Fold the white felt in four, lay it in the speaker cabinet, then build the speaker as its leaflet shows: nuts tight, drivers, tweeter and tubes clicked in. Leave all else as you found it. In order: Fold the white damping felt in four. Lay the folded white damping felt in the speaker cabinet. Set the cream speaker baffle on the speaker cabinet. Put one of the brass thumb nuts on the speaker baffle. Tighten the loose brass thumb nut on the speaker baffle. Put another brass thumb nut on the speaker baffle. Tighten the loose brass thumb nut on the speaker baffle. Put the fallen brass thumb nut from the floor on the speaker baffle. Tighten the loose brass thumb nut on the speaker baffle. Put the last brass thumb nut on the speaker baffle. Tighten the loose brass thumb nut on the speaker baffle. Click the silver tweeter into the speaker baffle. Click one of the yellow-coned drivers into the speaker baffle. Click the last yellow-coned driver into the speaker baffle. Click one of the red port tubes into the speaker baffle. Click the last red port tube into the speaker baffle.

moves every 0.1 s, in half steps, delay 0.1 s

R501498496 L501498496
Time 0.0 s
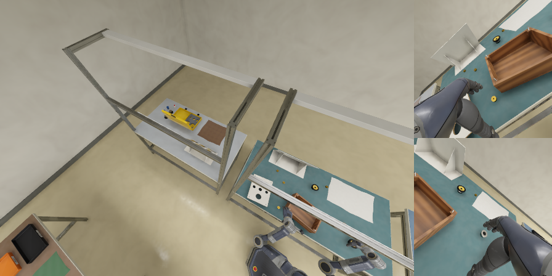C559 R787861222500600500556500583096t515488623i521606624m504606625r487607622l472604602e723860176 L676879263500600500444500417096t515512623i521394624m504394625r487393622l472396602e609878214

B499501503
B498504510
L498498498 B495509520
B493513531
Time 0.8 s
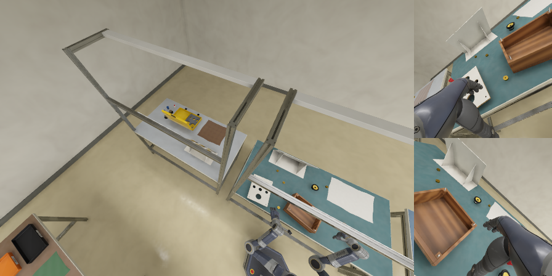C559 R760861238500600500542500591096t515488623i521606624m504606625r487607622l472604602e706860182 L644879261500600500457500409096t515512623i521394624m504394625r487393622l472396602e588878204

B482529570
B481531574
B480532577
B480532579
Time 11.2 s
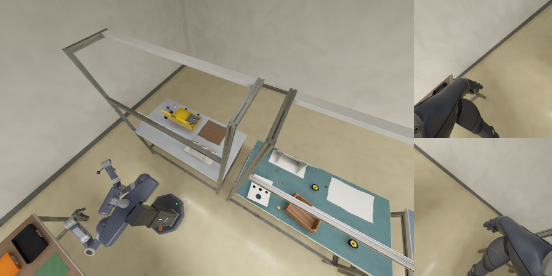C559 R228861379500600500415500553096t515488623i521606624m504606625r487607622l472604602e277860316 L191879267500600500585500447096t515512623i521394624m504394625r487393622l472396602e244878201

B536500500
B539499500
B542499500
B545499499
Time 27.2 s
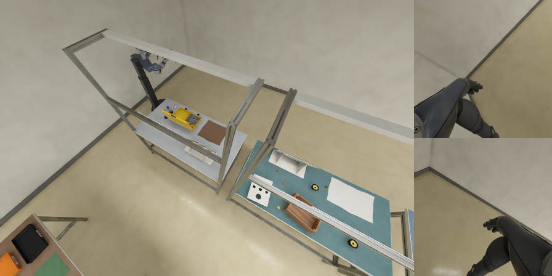C559 R362861882500600500571500570096t515488623i521606624m504606625r487607622l472604602e288860849 L262879944500600500429500430096t515512623i521394624m504394625r487393622l472396602e184878906

B548499458
B550498455
B552498454
B554498453
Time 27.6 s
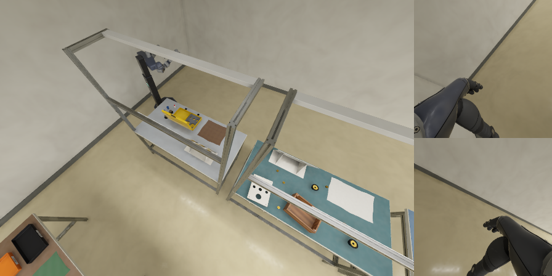C559 R388861879500600500580500560096t515488623i521606624m504606625r487607622l472604602e309860856 L296879954500600499420500440096t515512623i521394624m504394625r487393622l472396602e213878927

B556498451
B557498449
B558498448
B560497447
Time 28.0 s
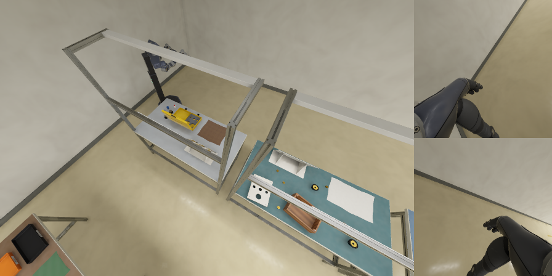C559 R417861872500600500588500548096t515488623i521606624m504606625r487607622l472604602e335860861 L337879959500600500412500452096t515512623i521394624m504394625r487393622l472396602e251878945

B561497446
B561497446
B562497445
B563497444
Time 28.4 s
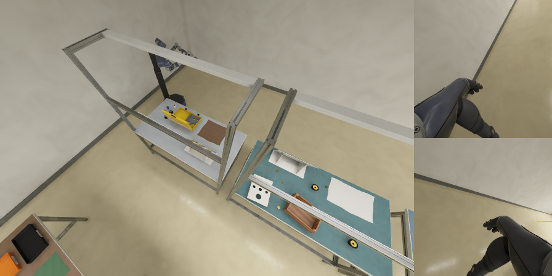C559 R447861859500600500595500532096t515488623i521606624m504606625r487607622l472604602e364860861 L383879958500600500405500468096t515512623i521394624m504394625r487393622l472396602e294878958

B563498444
B563498445
B563497445
B563497444
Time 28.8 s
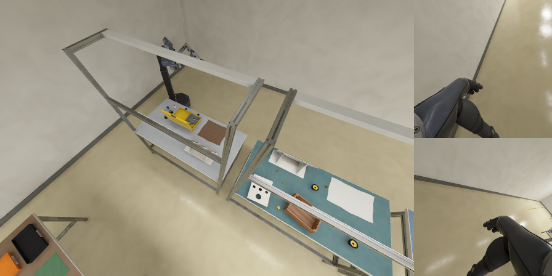C559 R474861841500600500599500516096t515488623i521606624m504606625r487607622l472604602e393860857 L428879949500600500401500484096t515512623i521394624m504394625r487393622l472396602e341878964

B562497444
B562497445
B561497446
B560498447
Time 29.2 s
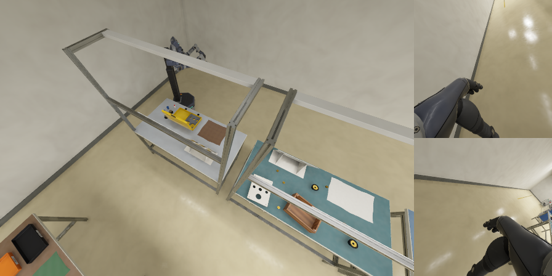C559 R499861818500600500600500499096t515488623i521606624m504606625r487607622l472604602e422860848 L471879933500600500400500501096t515512623i521394624m504394625r487393622l472396602e388878962

B559498448
B558498449
B556498450
B555498452
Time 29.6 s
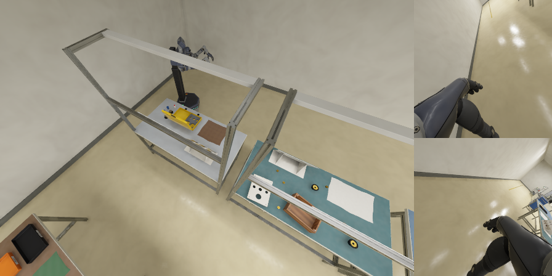C559 R518861793500600500599500483096t515488623i521606624m504606625r487607622l472604602e446860835 L509879911500600500401500517096t515512623i521394624m504394625r487393622l472396602e432878953

B553498454
B551498455
B549498456
B547499459
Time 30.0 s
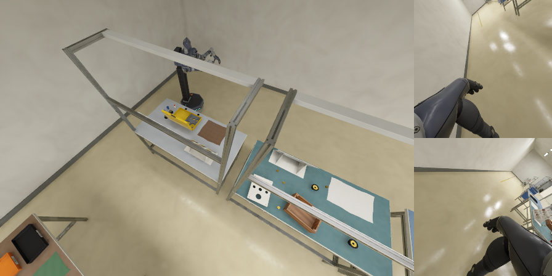C559 R531861769500600500595500469096t515488623i521606624m504606625r487607622l472604602e467860820 L539879887499600500405500531096t515512623i521394624m504394625r487393622l472396602e469878939

B544499461
B541499463
B539499465
B537499468
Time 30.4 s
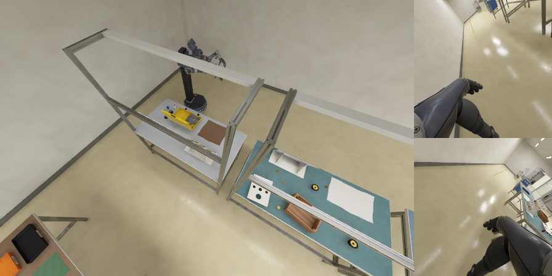C559 R539861747500600500591500459096t515488623i521606624m504606625r487607622l472604602e482860805 L561879864499600500409500542096t515512623i521394624m504394625r487393622l472396602e499878923

B534499470
B531499472
B528500475
B525500478
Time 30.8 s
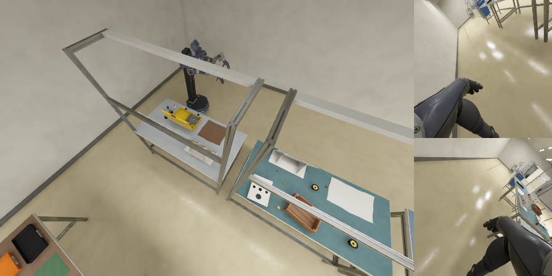C559 R544861730500600500587500450096t515488623i521606624m504606625r487607622l472604602e493860793 L576879844499600500413500550096t515512623i521394624m504394625r487393622l472396602e521878909

B522500481
B519500484
B515500487
B512500489
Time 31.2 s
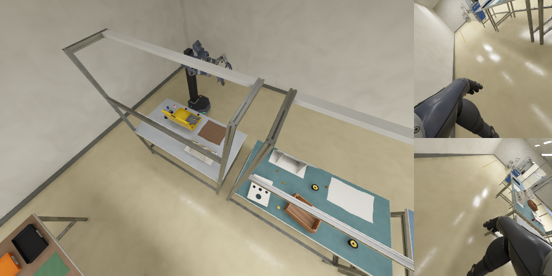C559 R547861720500600500584500446096t515488623i521606624m504606625r487607622l472604602e499860784 L585879832500600500416500554096t515512623i521394624m504394625r487393622l472396602e534878898

B509500492
B505500495
hold
hold
